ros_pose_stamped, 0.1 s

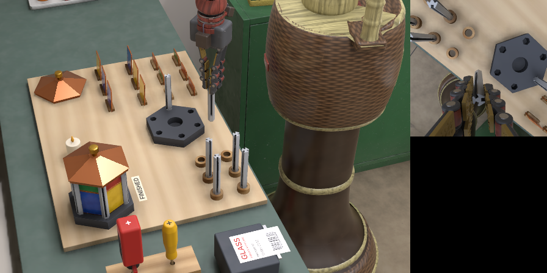R 401 284 1111, 0 0 -100, 81 -58 0, 14. Base. Camera 564 1667 2111, -8 -76 -65, -99 11 0
pose: {position: {x: 0.4008, y: 0.2836, z: 1.1115}, orientation: {x: -0.889, y: -0.458, z: 0.000, w: 0.003}}
gripper: {position: 0.0144}
base: {forward: 0.0000, left: 0.0000, turn_left: 0.000}

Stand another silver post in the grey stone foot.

pose: {position: {x: 0.4197, y: 0.2395, z: 1.1048}, orientation: {x: -0.864, y: -0.504, z: 0.001, w: -0.002}}
gripper: {position: 0.0000}
